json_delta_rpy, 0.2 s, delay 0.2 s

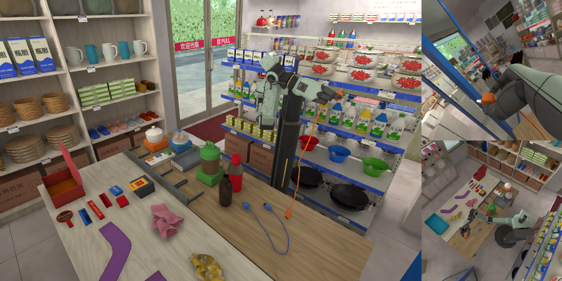R -125 658 731, -93 -13 -35, -14 99 1, 15, tips 20 32 149, 21 78 150, 8 54 75, -13 52 67. Base. Camera 279 1626 1043, 11 -86 -49, -99 -11 -1

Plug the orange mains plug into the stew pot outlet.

{"arm": {"position": {"x": 10.3, "y": -5.2, "z": 11.4}, "rotation": {"roll": 0.0, "pitch": -0.1, "yaw": -1.4}, "grip": 0.00}}
